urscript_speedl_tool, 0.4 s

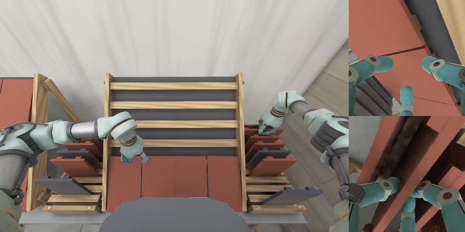R 519 569 479, 0 100 3, 0 3 -100, 5, tips 0 -17 146, 4 5 145, -6 5 143. L -169 528 295, 0 100 8, 0 -8 100, 41, tips 0 29 147, 25 -14 147, -24 -14 146. Base. Head 0 42. Camera 1541, 0 67 74, 100 0 0

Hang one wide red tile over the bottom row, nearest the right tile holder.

speedl(in_tool([0.001, -0.001, -0.033, 0.00, 0.00, 0.00]), a=5) # right
rq_move(216) # right
set_thumb([0.000, 0.000, 0.000]) # right
set_index([0.000, 0.000, 0.000]) # right
set_middle([0.000, 0.000, 0.000]) # right
speedl(in_tool([0.200, -0.029, -0.024, 0.03, 0.00, 0.00]), a=5) # left
rq_move(182) # left
set_thumb([0.000, -0.002, 0.000]) # left
set_index([0.000, 0.000, 0.000]) # left
set_middle([0.000, 0.000, 0.000]) # left
set_base([0.000, 0.000, 0.000])
set_head([0.00, 0.00])
